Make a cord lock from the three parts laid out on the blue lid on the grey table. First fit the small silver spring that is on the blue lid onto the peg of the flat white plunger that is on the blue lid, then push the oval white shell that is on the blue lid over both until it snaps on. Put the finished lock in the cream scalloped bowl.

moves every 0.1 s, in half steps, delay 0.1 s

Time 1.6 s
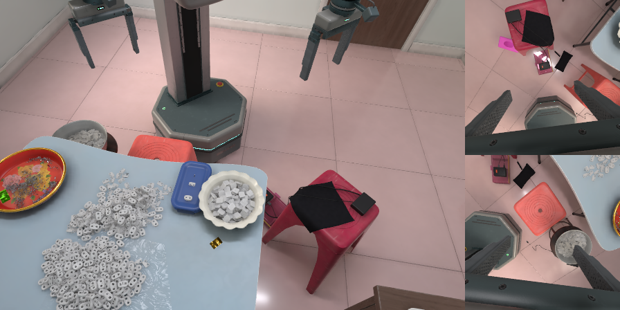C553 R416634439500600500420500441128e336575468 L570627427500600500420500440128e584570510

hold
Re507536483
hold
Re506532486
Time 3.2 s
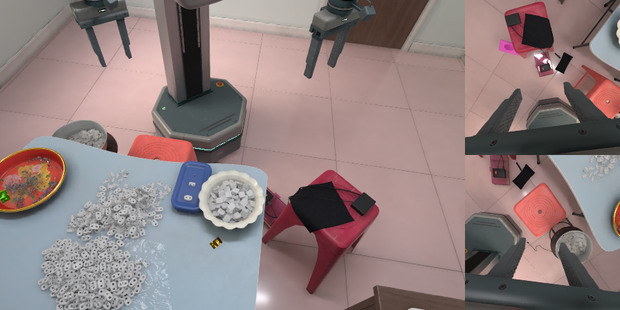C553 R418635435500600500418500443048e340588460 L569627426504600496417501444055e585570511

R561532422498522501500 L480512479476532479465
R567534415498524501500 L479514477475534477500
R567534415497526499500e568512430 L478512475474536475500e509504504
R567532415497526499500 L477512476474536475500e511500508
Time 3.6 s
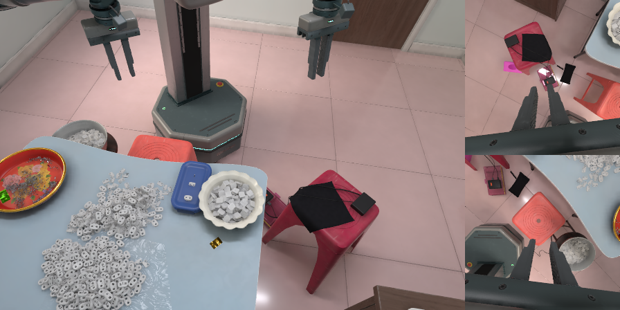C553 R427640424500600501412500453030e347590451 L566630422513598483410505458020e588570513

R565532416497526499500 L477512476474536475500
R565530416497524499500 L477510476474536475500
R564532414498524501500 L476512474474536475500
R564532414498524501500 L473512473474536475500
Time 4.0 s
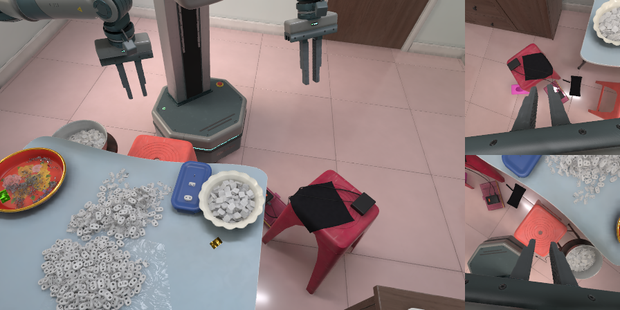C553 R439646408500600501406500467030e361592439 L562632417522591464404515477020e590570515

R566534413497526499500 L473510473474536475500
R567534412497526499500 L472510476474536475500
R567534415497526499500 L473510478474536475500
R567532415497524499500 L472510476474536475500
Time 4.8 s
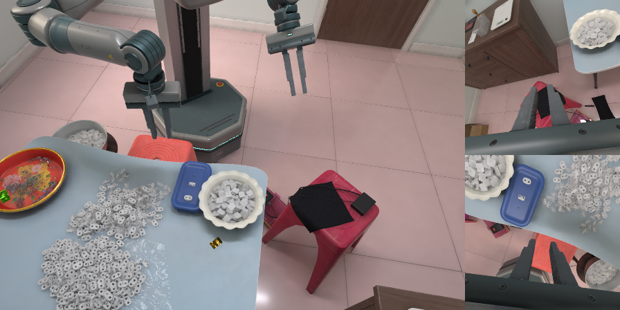C553 R459658379500600501400500494030e387598424 L553636408524569431408539508020e594574517

R566532413497526499500 L470508477474536475500
R565534416497526499500 L469508478474536475500
R562542419498524501500 L469508478474536475500
R557548426498522501500 L467508479474536475500
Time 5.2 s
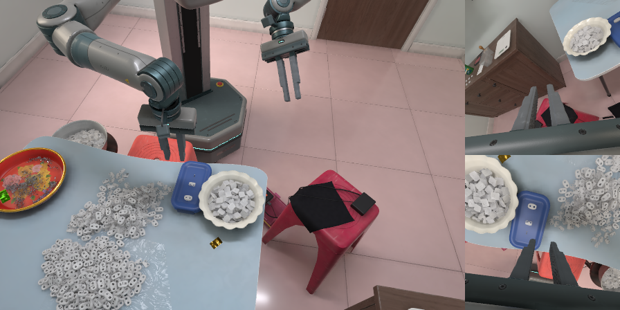C553 R470664365500600501400500509030e404600419 L548638404517555418418554519020e595579517

R541554448 L468508481474536475500
R523554470 L466508481475534477500
R508538489 L474504489480526483500
R501520497 L484502495488516490500
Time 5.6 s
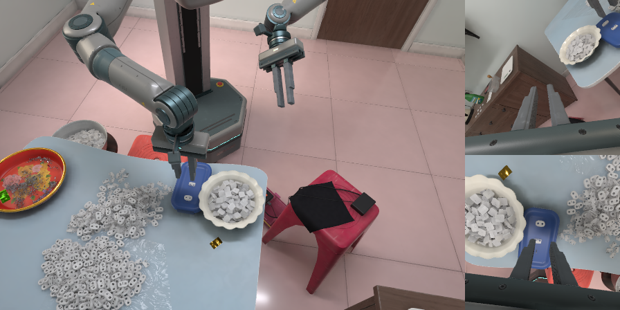C553 R475672358499600501401499515030e414604418 L543639400508542410430566525020e597586518

R501504502497500499500
hold
hold
hold
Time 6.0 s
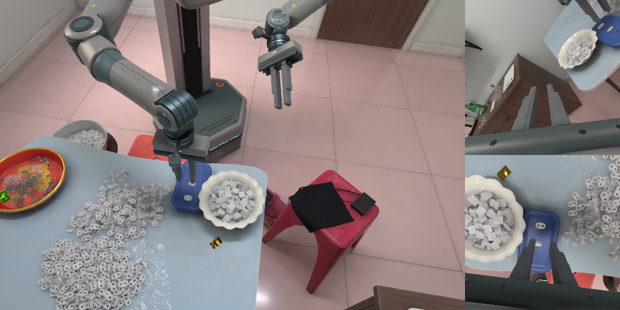C553 R475673358500600500401500515030e414605418 L542640400505540408432568526020e597588518

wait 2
R500494504 L500494504e496490497
Le496492497
R498494505 L500494504
hold
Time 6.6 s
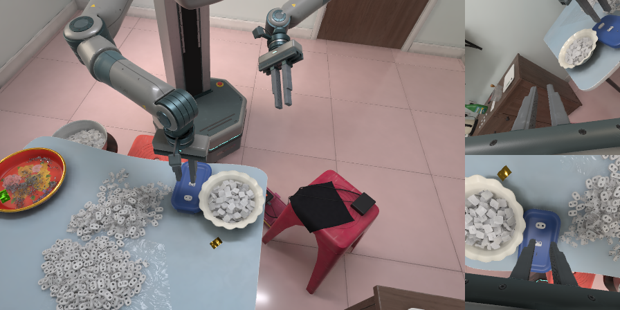C553 R475673358500600500401500515030e413605418 L542639400505540408431568526020e597586518

hold
hold
R502506504
R504518504
R509536504
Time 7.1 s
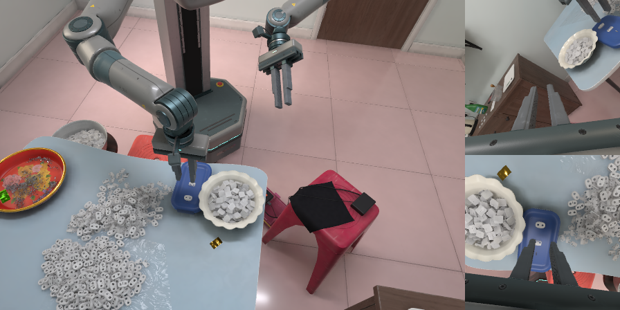C553 R475673359500600500401500515030e413605418 L542639400505540408431568526020e597586518

R511548504
R513556504
R512556505
R509544504
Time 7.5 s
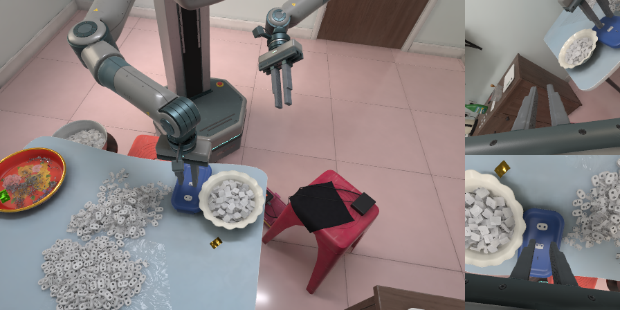C553 R477681359500600500401500515030e416610418 L542639400505540408431568526020e597586518

R504528503
R502516504
R501508502
hold
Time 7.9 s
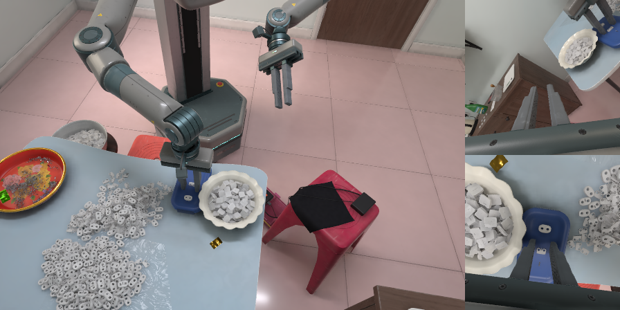C553 R477687359500600500401500515030e416612419 L542639400505540408431568526020e597586518

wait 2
R501500502
R501498502
hold
R501496502500500500471
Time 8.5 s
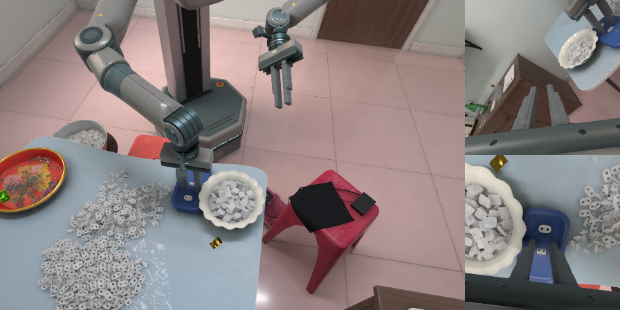C553 R477687359500600500401500515030e417612419 L542639400505540408431568526020e597586518

hold
R500498504
hold
hold
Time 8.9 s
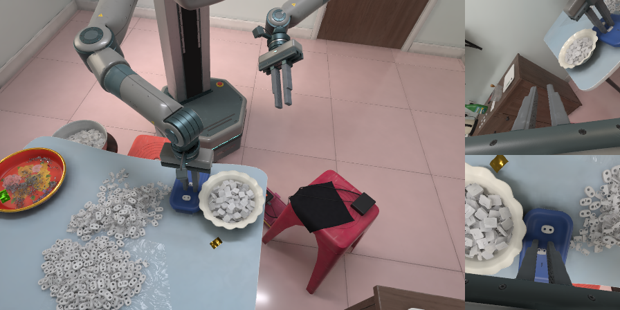C553 R477687359500600500401500515018e417612419 L542639400505540408431568526020e597586518

hold
hold
hold
hold
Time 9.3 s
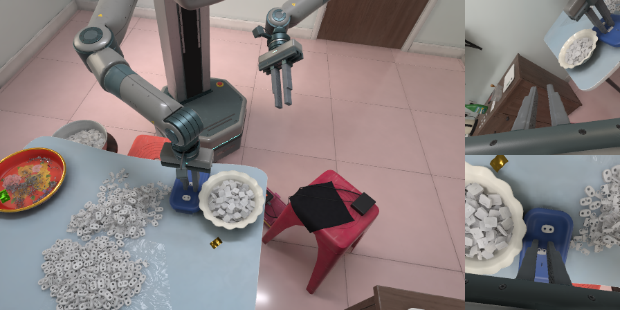C553 R477687359500600500401500515018e416612419 L542639400505540408431568526020e597586518

R499474503 L489500496492510493493
R501448502e506472495 L478504489483522484500
R508410503 L469508484478532478500
R518388504500498500500 L466510481474536475500
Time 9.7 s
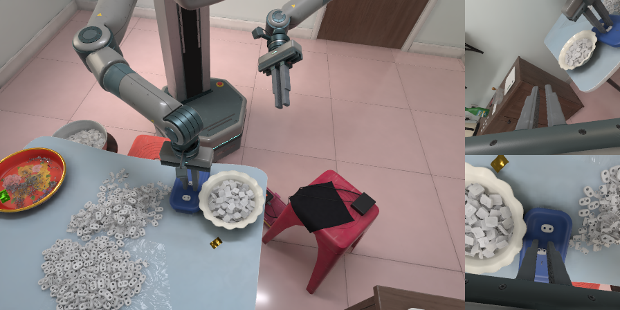C553 R477684359500600500401500515018e416611418 L541639399503537407435571526013e598588518

R526396507500484500500 L464508482473536473500
R535418507500468500500 L462510483474536475500
R542442508500456500500 L463508485474536475500
R551454508500452500500 L463508485474536475500
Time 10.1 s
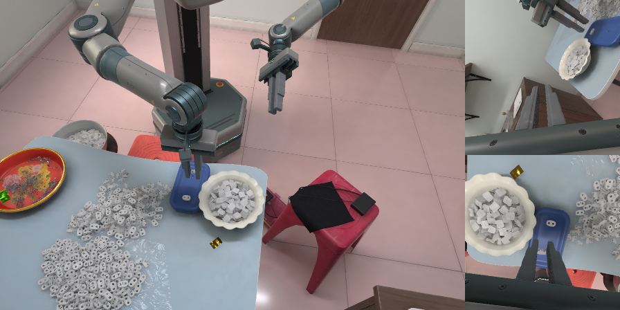C553 R481669359500600500400500508018e418603417 L535641396488524404451583527013e599597520

R556460509500450500500 L464508487474536475500
R561460509500450500500 L464508487472536476500e496584513
R561462509500450500500 L465508489472536476500e490596516
R561462509500450500500 L466508490474536475500e483614520
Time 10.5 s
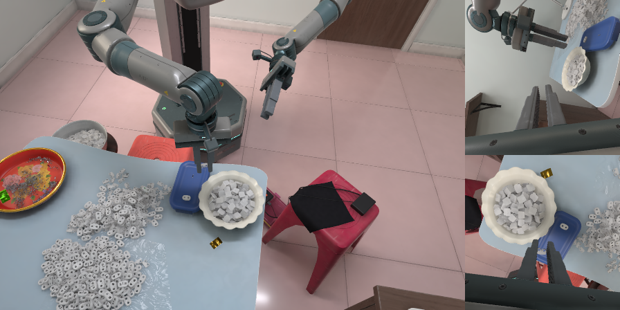C553 R489662360500600500402500481018e425600417 L529643393472513405468592522013e599608521

R560464508498452501500 L469508491475536477500e472636525
R558464509498454501500 L472506494477534476500e455658527
R556466509498454501500 L475508495477532476500e428676525
R556464509500452500500 L477508494474532475500e405670517
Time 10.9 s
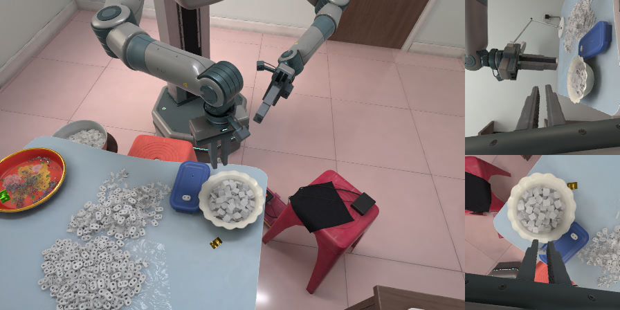C553 R499657361500600500411500455018e434597417 L524644391454505411484598514013e596626524

R556466512500450500500 L468512485477528480500e390638495
R555468515500450500500 L457516473481524485500e384592471
R559470528499458498500 L445512458487516491500
R566474550499468498500 L444506452
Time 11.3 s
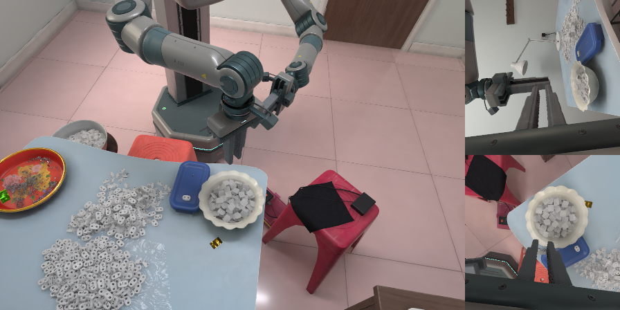C553 R509651363500600500428500430018e445592418 L518647387439501420499600502013e577650523

R558480565 L458500461
R543486572500490500500e509500500
R519492560e495502498
R501496542e487502497
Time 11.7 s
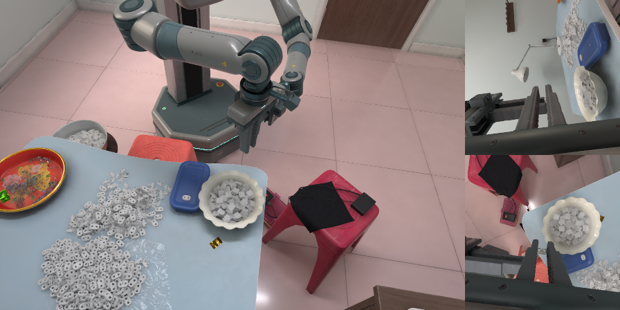C553 R518648372500600499436500423018e446592418 L511648381437500422500600500013e569650518

R495498525
hold
R496498506
hold
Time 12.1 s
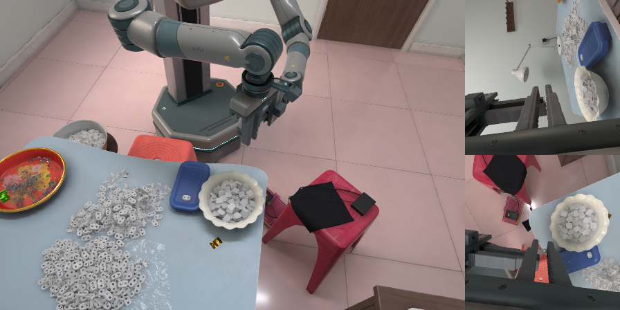C553 R517648375500600500437500423018e444592418 L511648381438500422500600500013e569650518

L501496502
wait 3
R498498505
R496496506
R494496510499502503500
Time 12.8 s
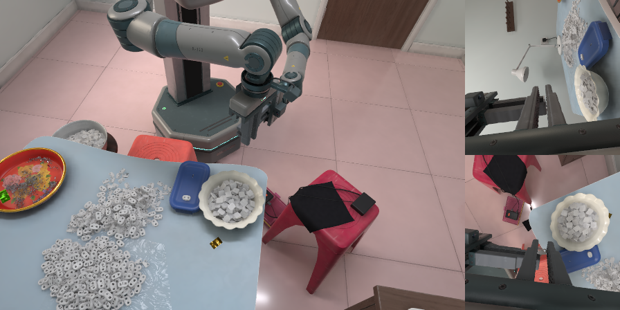C553 R517648376500600500437500423018e444592418 L511648381438500422500600500013e569650518

R494496510
hold
hold
hold
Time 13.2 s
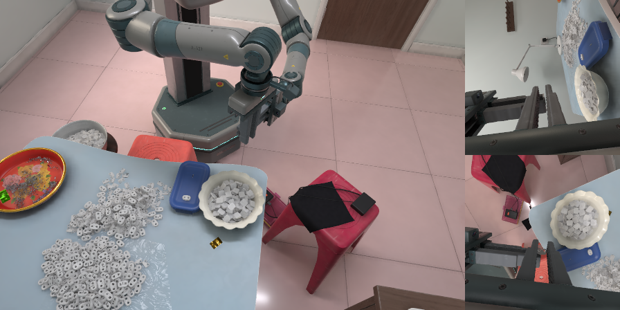C553 R516648377499600500436500423018e443592418 L511648381438500422500600500013e569650518

R499496503
R497496504
hold
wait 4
L500498504500500500487
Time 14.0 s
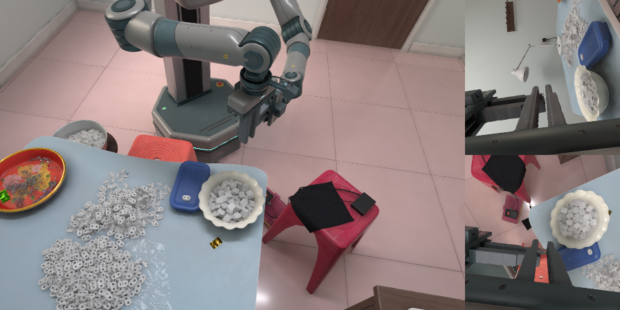C553 R516648377499600500436500423018e442592418 L511648381438500422500600500013e569650518

hold
hold
hold
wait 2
R501496502500500500510
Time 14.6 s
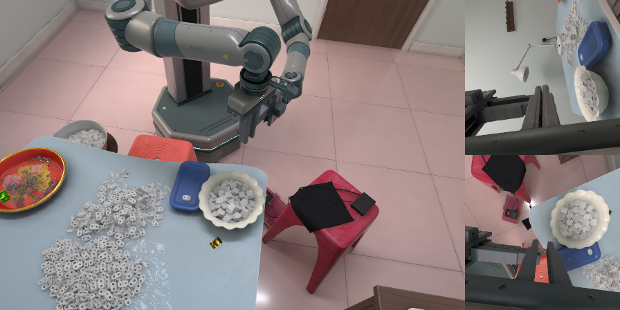C553 R516648377499600500436500423018e442592418 L511648381438500422500600500002e569650518

R501496502500500500509
hold
hold
R504498500
R512498494
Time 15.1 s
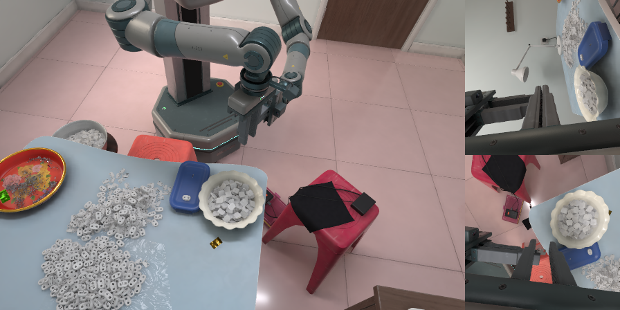C553 R516648376499600500436500423027e443592418 L511648381438500422500600500002e569650518

R514498475500500500485
R504498451
R481502436500504500500
R453508434499510498500
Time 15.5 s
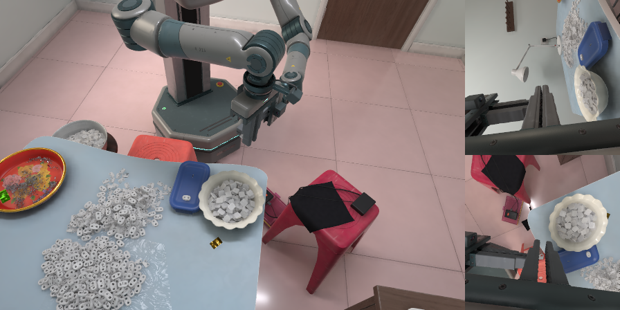C553 R518648372499600501436500423012e448591419 L511648381438500422500600500002e569650518

R437516447497520499500 L499496503
R435522468497532499500
R440526488498542501500
R443530502498548501500e446520491
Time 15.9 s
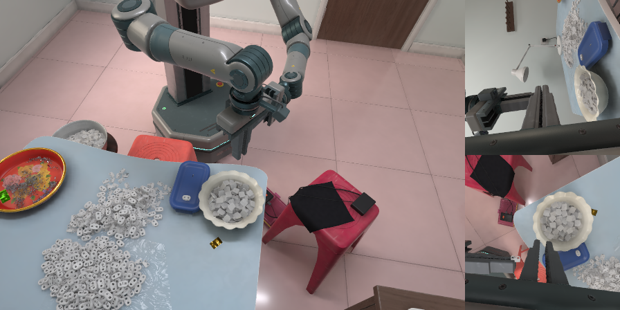C553 R508651363500600500427500431012e442593418 L511648381438500422500600500002e569650518

R443532507500552500500
R440534510500552500500
R440534510500552500500
R441536512500550500500
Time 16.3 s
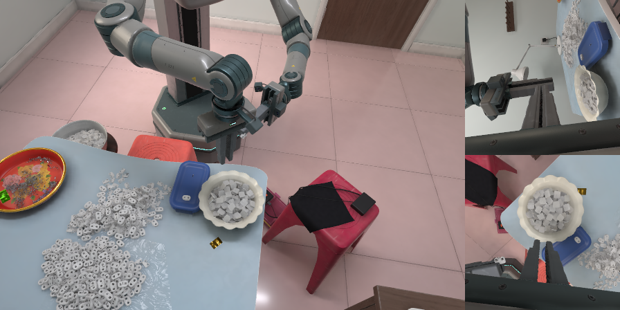C553 R499656364500600500411500454012e431597417 L511648381438500422500600500002e569650518

R443534511500550500500
R441534512500550500500
R443534511500550500500
R445534510499550498500
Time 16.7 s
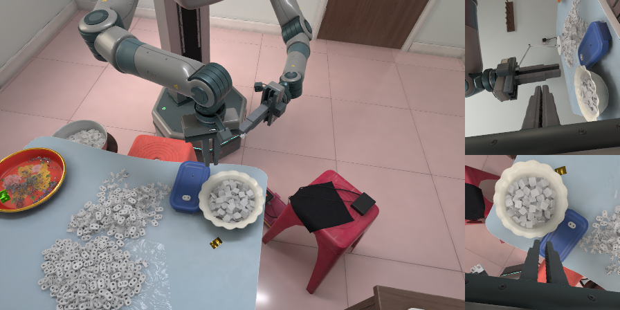C553 R490662365500600500402500481012e421601417 L511648381438500422500600500002e569650518

R449538510500548500500
R451540509500546500500e456518507
R460558509500538500500
R470580506
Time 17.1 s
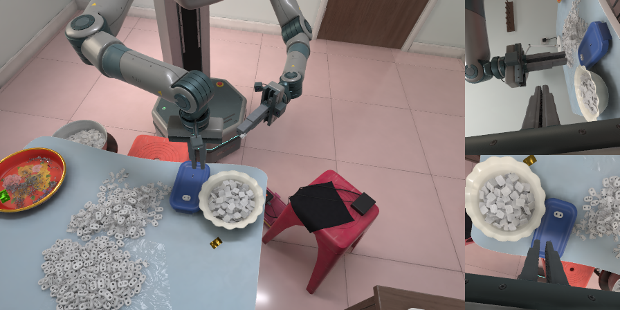C553 R482669366500600500400500507012e413604418 L511648381438500422500600500002e569650518

R480586505
R491570505
R497542504
hold
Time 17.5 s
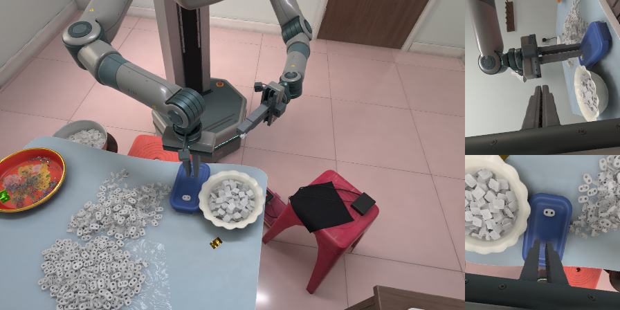C553 R478681366500600500401500515012e411609419 L511648381438500422500600500002e569650518

R501504502
hold
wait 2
R497506504500498500500
R493514504500496500500
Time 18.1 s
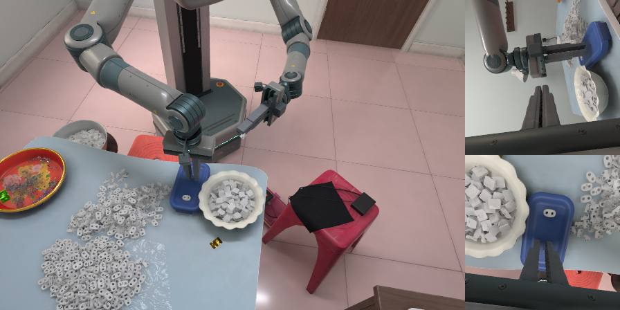C553 R478683366500600500401500515012e411611419 L511648381438500422500600500002e569650518

R493518504
R495516503
hold
hold
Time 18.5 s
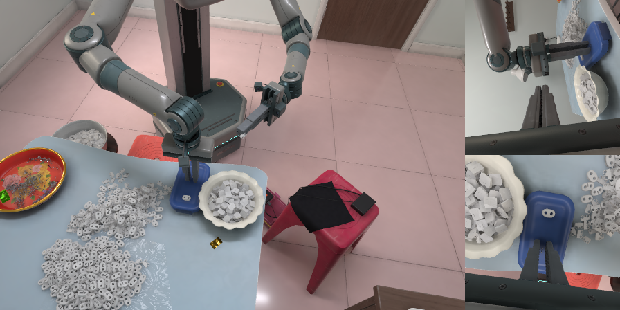C553 R477686366500600500401500513012e410612419 L511648381438500422500600500002e569650518

hold
R499498503500500500497
hold
hold
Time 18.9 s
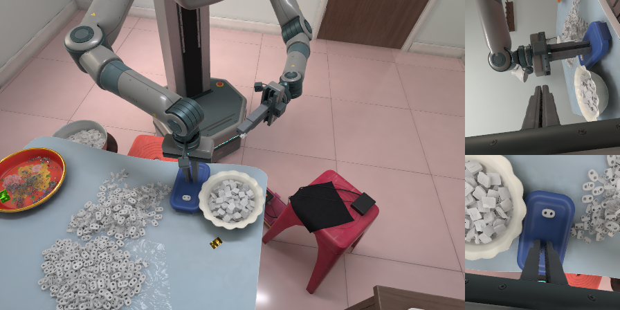C553 R477687367500600500401500513008e410612419 L511648381438500422500600500002e569650518

R499498503500500500497
hold
R501498502
hold
R501498502500500500497
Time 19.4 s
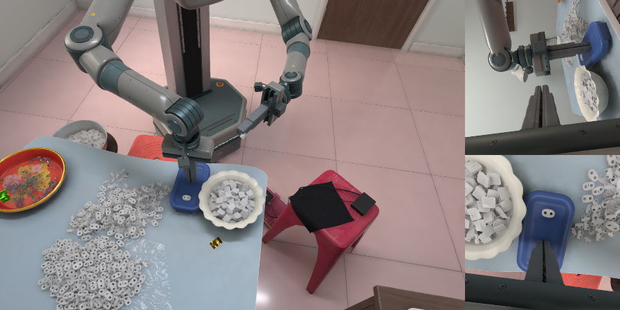C553 R477687367500600500401500513002e411612419 L511648381438500422500600500002e569650518

hold
hold
R499476503
R502452504
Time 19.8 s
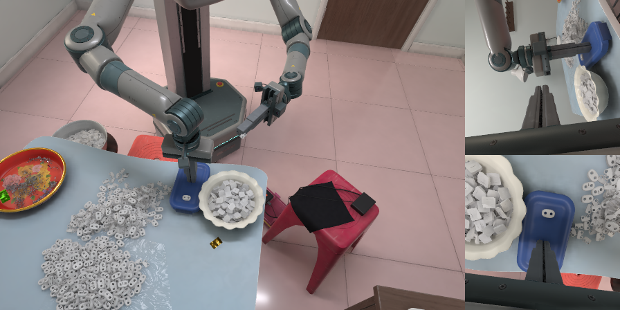C553 R477687366500600500401500513002e411612419 L511648381438500422500600500002e569650518

R512422501500496500507
R523406502500490500500e522456491
R533412499500478500500
R540430500500468500500
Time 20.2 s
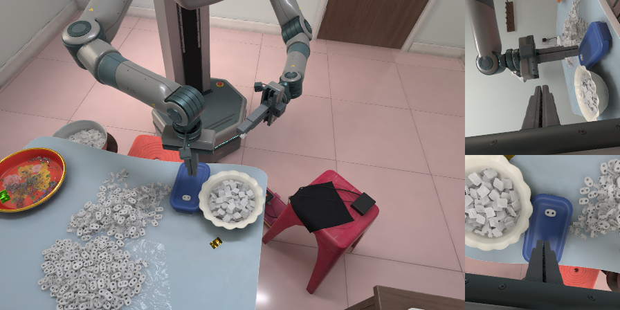C553 R480674366500600500400500508002e412606418 L511648381438500422500600500002e569650518

R549446500500458500500
R555454499500454500500
R562456498498452501500
R563456497498452501500
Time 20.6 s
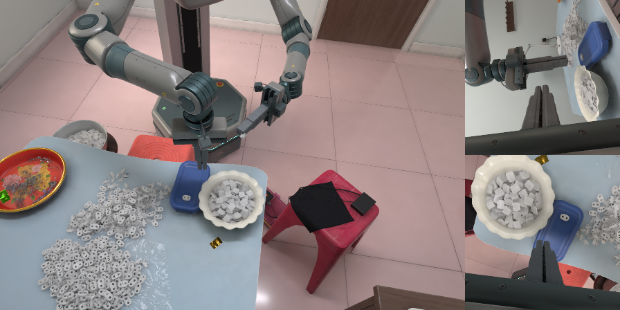C553 R487667366500600501401500488002e418603417 L511648381438500422500600500002e569650518

R563456497498452501500
R563456497500452500500
R562456498500452500500
R563456497499452498500
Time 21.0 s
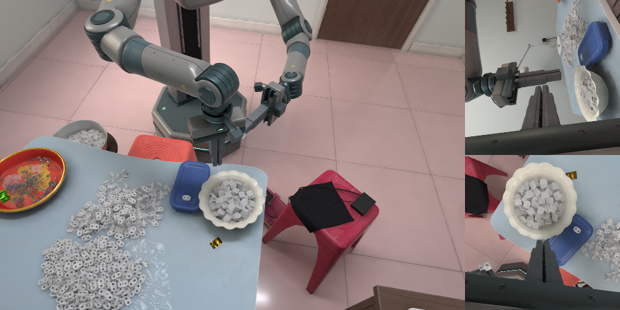C553 R497660365500600501408500462002e428599417 L511648381438500422500600500002e569650518

R564456499497452499500
R563456500498452501500
R561458501498452501500
R557462507500454500500
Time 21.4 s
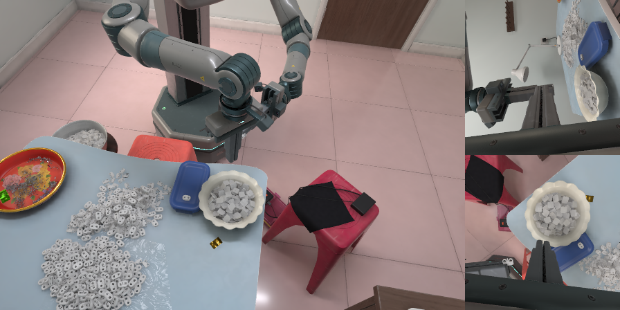C553 R507654364500600500421500438002e440595417 L511648381438500422500600500002e569650518

R560466521500462500500
R562470538499472498500e553482511
R550480553498482501500e526488507
R533488560
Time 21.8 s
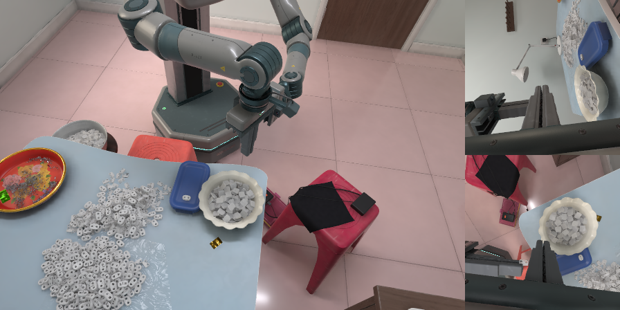C553 R518648368500600500436500423002e450591419 L511648381438500422500600500002e569650518

R510494551500496500500
R496496536
hold
R494498510
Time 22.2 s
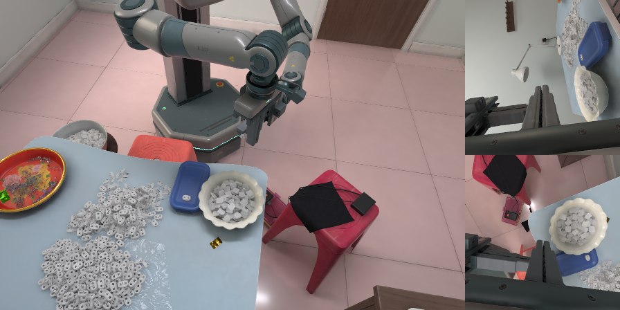C553 R519648374500600500438500422002e447592418 L511648381438500422500600500002e569650518

hold
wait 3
R497496504500502500500
hold
hold
